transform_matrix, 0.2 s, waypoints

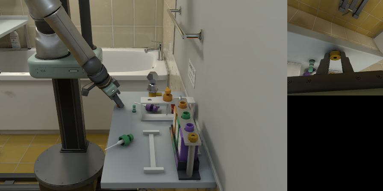R 261 329 18, -24 44 -87, -88 -48 0, 26. Camera 1324 417 572, -90 1 -44, 1 100 0
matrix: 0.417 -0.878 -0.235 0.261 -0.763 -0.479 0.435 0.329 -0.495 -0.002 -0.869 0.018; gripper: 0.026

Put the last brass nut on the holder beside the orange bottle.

matrix: 0.410 -0.882 -0.232 0.264 -0.766 -0.471 0.437 0.330 -0.495 -0.002 -0.869 0.041; gripper: 0.020
